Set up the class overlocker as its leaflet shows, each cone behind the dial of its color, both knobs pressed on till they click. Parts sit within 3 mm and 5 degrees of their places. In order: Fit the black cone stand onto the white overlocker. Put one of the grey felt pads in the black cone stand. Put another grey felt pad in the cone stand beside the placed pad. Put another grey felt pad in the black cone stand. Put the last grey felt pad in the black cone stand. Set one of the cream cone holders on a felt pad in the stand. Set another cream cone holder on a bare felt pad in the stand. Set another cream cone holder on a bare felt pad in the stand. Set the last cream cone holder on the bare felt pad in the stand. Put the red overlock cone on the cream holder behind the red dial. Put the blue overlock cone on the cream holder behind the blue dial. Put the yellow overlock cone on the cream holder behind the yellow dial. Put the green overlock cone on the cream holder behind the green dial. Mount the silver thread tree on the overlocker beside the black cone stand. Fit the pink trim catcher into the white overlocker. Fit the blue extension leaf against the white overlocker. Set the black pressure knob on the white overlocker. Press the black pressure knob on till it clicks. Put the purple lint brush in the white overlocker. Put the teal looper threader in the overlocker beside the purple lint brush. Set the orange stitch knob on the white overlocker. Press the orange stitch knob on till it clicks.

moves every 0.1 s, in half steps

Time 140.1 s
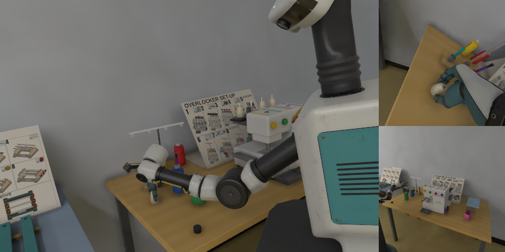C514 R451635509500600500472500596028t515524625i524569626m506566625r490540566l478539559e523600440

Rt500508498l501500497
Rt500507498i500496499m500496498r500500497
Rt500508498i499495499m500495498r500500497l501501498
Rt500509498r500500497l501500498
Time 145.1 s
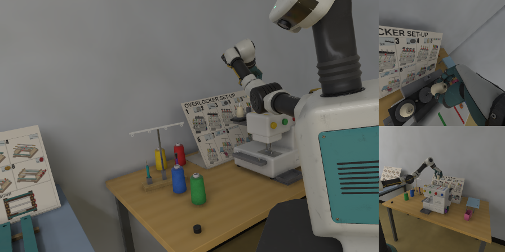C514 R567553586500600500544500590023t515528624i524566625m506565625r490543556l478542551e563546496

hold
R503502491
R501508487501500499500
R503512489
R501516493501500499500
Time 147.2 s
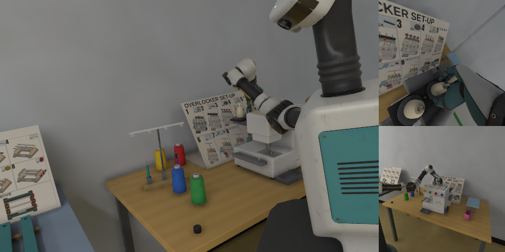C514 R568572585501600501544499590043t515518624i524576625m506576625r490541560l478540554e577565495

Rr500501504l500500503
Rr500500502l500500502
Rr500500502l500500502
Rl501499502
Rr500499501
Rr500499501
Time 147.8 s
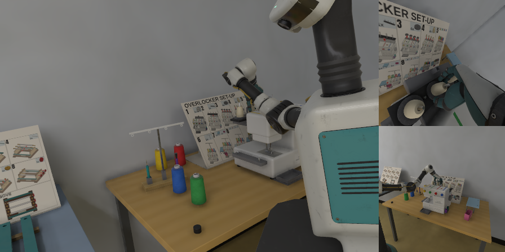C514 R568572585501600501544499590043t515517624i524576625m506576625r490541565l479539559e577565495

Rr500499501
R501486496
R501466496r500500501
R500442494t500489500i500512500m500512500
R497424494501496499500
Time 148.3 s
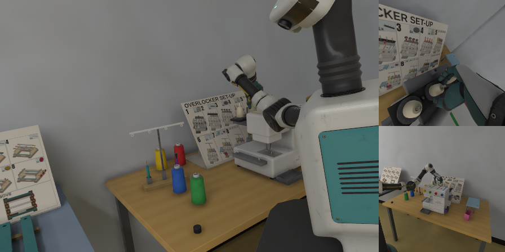C514 R568567585501600500544499590047t515516624i524578625m506578625r490540566l479539560e573561496

R484420493503488494500t500490500
R469428492505476491500
R453446491507466490500
R450460491505460489500
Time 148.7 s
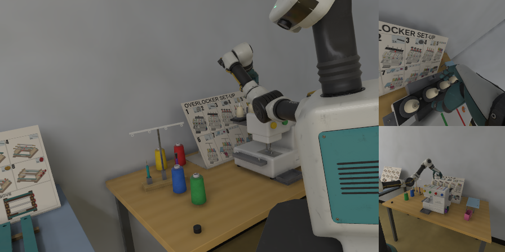C514 R562554585506600504531495595066t515506624i524588625m506588625r490540566l479539560e564554496

R453472491504460490500
R456480491504460490500
R459486491505460491500
R459492491504460490500
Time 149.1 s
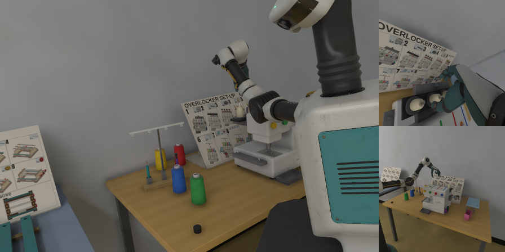C514 R553550584511599509504491599067t515506624i524588625m506588625r490540566l479539560e562554495

R462496491504460490500
R463502492503460491500
R466504492503460491500
R469506492503460491500
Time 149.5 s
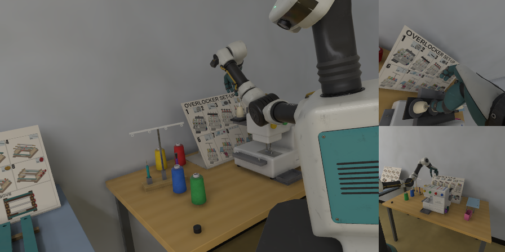C514 R546551583515598514477490597067t515506624i524588625m506588625r490540566l479539560e562556495

R469506492505460491500
R469508492504460493500
R472510492503458491500
R474512492503458491500
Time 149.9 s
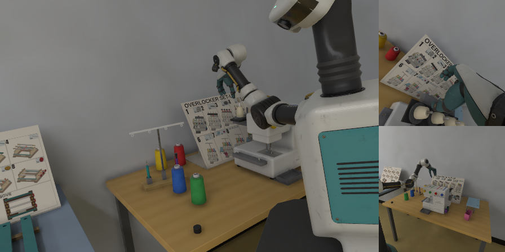C514 R539553583516597521450490586067t515506624i524588625m506588625r490540566l479539560e563559495

R474512492503460491500
R476514494504460493500
R477514492504460493500
R480514492503460491500
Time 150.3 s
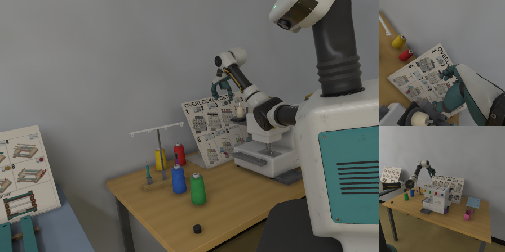C514 R534556582515595527428492569067t515506624i524588625m506588625r490540566l479539560e566561495

R483512492503462491500
R486510495504462493500
R491508495503468494500
R496502496501478496500
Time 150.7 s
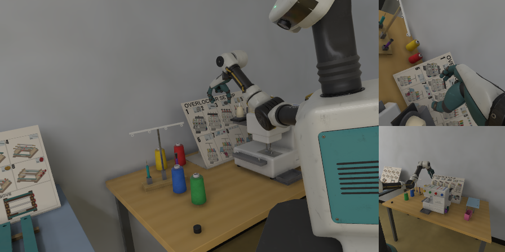C514 R531559582513594533413495549067t515506624i524588625m506588625r490540566l479539560e567560495

R498498496501488499500
R501496496500494500500
hold
R501496496
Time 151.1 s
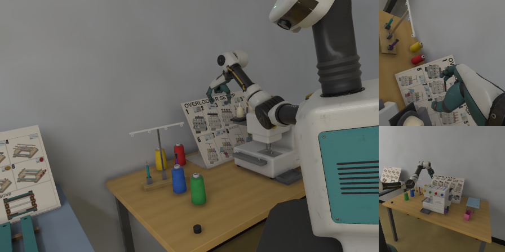C514 R531559582512594533410496543067t515506624i524588625m506588625r490540566l479539560e567559495

hold
B501499501
B504492509
B511480524
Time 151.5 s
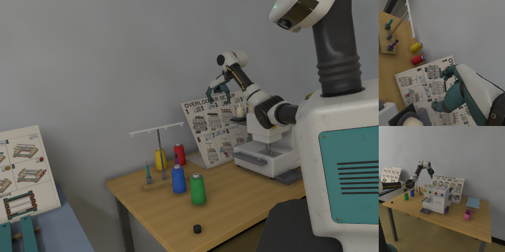C514 R529559582511594534410496543067t515506624i524588625m506588625r490540566l479539560e566559496

B520466540
B527456553
B530451557
B529453556
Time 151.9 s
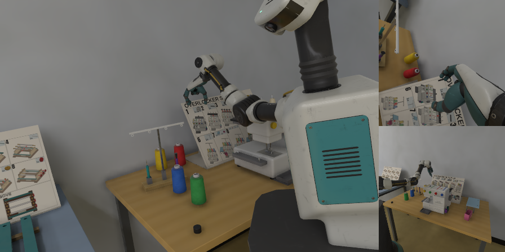C514 R499560595507594534405496530067t515506624i524588625m506588625r490540566l479539560e546559513

B525460549
B517472535
B508486518
hold
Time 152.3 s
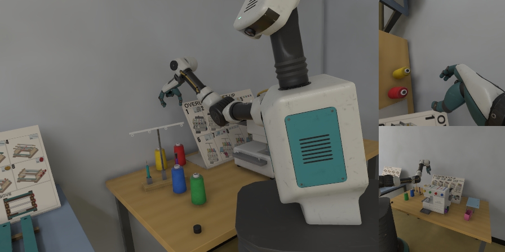C514 R472560600504594535402496520067t515506624i524588625m506588625r490540566l479539560e530560525

hold
hold
hold
hold
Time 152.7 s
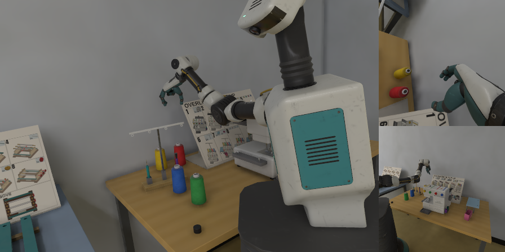C514 R474559598503594535402496520067t515506624i524588625m506588625r490540566l479539560e530559524

hold
hold
hold
hold
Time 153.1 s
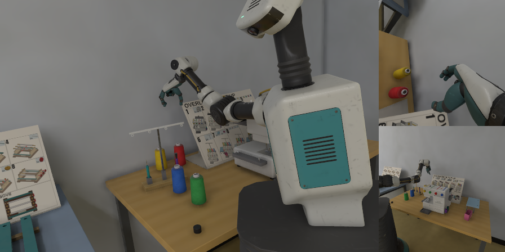C514 R473559599503594535402496520067t515506624i524588625m506588625r490540566l479539560e530559524

hold
R497512494501496499500
R493530493501490499500
R491560492503482497500
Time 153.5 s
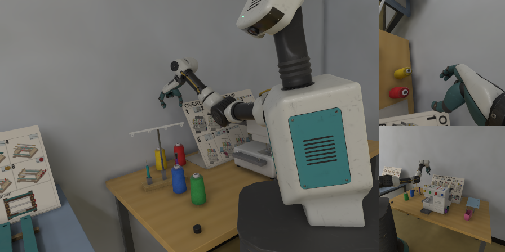C514 R472562599503593536402496517067t515506624i524588625m506588625r490540566l479539560e531561524

R493582493503476497500
R497600494504470496500
R503606497506466497500
R511606500506464500500
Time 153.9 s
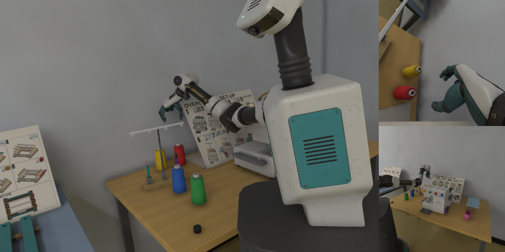C514 R471581598499592538400499499067t515506624i524588625m506588625r490540566l479539560e540568526

R517600502506464500500
R520584505506468500500
R517566505506474500500
R513542501503482500500
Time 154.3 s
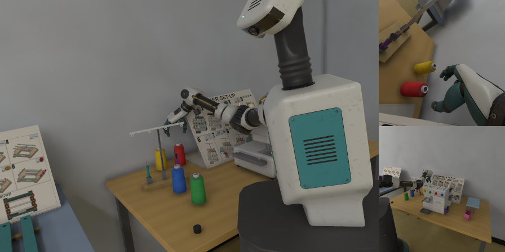C514 R473598600490591541403500477067t515506624i524588625m506588625r490540566l479539560e548572527

R508522497
R504506496500496500500
hold
hold
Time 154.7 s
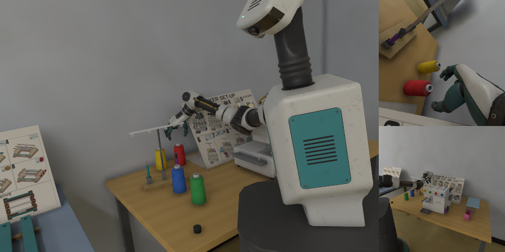C514 R474602600489591540404500472067t515506624i524588625m506588625r490540566l479539560e549572527

hold
hold
R503512497501498501500
R504530496501494501500
R504552496500492500500
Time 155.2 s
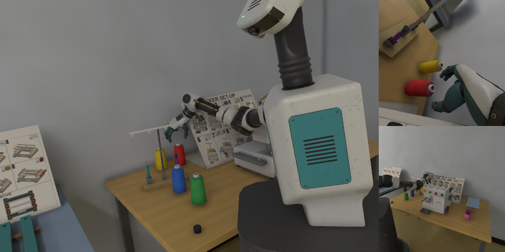C514 R474606600487591540405500470067t515506624i524588625m506588625r490540566l479539560e549573526

R504560496500492500500t500506500i500494500m500495500
R503560494
R504550496t500506500i500494500m500495500
R504532496t500502500i500499500m500499500
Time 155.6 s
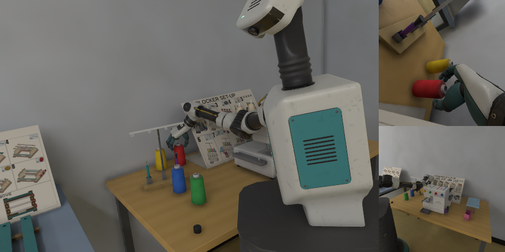C514 R474617600486590541405500468056t515512624i524582625m506583625r490540566l479539560e548576525

R503518497t501508499i499496500m500496499r500500499l500500499
R503510497499498501500t500502500i500498500m500498500l500501500
Rt500509499i499495500m500495499r500500498l500500499
Rt500503500i500495500m500491500r500500501l500500501
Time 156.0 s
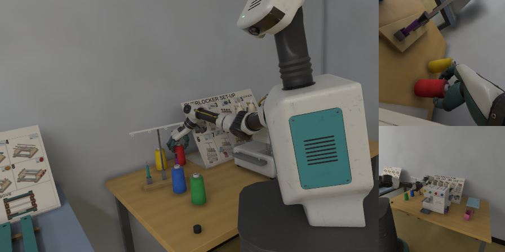C514 R474619600486590541406500467047t515517624i523579625m506579625r490540565l479539559e547577525

Rt500504500m500495500r500500501
Rt500500501i500499500m500501500
Rt501509499i500498500m500500499r500500499l500500499
Rt501518497i499494499m500496498r500500497l501500497
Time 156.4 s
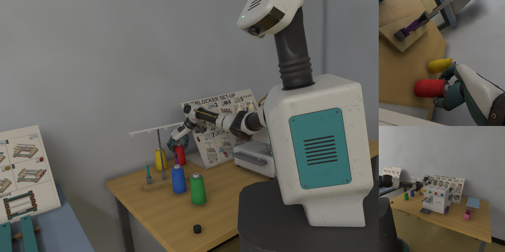C514 R474619600486590541406500467045t515517624i524578625m506578625r490540566l478539559e547577525

Rt502521496i499491499m500491498
Rr500500497l501501497
Rt502519496i499488498m500490498r500500497l501500497
hold
Rr500500497l500500498
Rr500500497l500500498
hold
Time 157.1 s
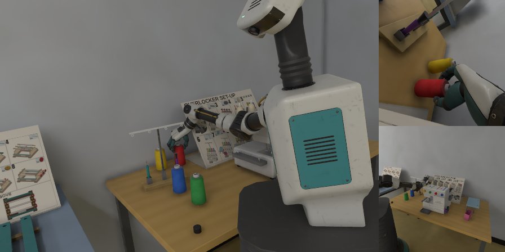C514 R474619600486590541406500467043t515519624i524577625m506576625r490540559l479539554e547577525

R501486496i499489499r500501497l500501498
R501470496497500500500
R497442497496508499500
R491414497496520496500
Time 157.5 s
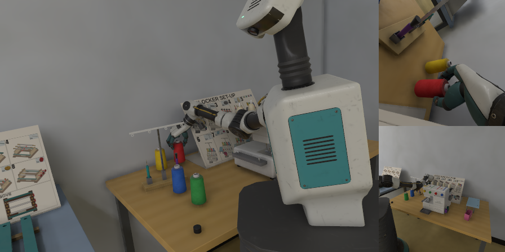C514 R474613601488591539404500470043t515519624i524577626m506576625r491541557l479540552e547575525

R484396496494530494500r499501499l500501499
R480386495494536494500
R484384496496538496500
R490382496497538497500r500502499
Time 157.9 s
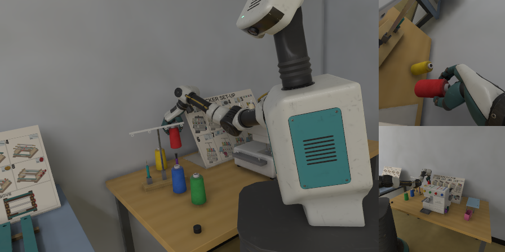C514 R471592600500593537400503494043t515519624i524577626m506576625r490542556l478541551e539571525

R496382496497536497500
R500380494497536497500
R504382493499536499500
R508382494499534499500
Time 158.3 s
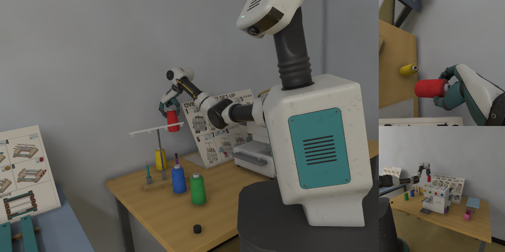C514 R471570600510594534402504518043t515519624i524577626m506576625r490543556l478541551e527562522

R511384494500534500500
R513384493500532500500
R515388493500532500500
R518394492500532500500
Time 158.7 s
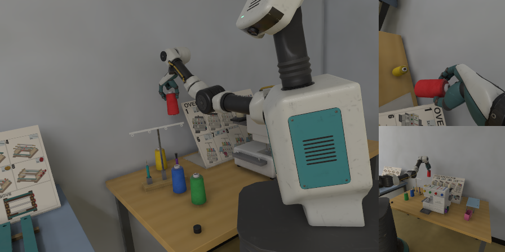C514 R473549599517594530408504539043t515519624i524577626m506576625r490543556l478541551e517546518

R515414493501528501500
R511444494503520503500
R507472496504510501500
hold
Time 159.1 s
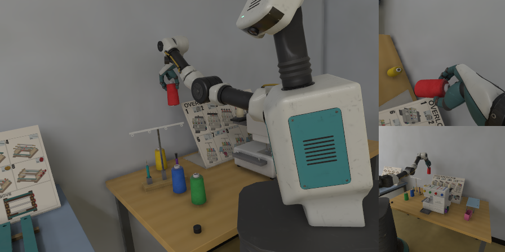C514 R475539599519594529413503550043t515519624i524577626m506576625r490543556l478541551e514536515

hold
R501496496500500500500
hold
hold
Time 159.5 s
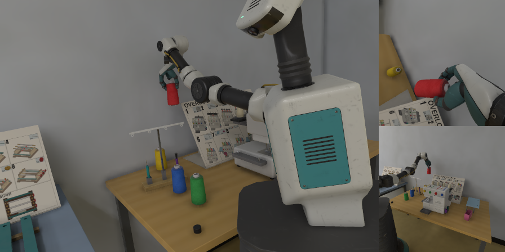C514 R475539599519594529413503550043t515519624i524577626m506576625r490543556l478541551e513535515

B499500499
R504498496 B492499493
B478499480
B462499466
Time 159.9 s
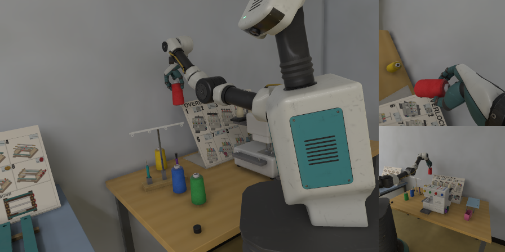C514 R485540602521594528415504553043t515519624i524577626m506576625r490543556l478541551e520536516

B449498455
B442498449
B440498447
B443499448
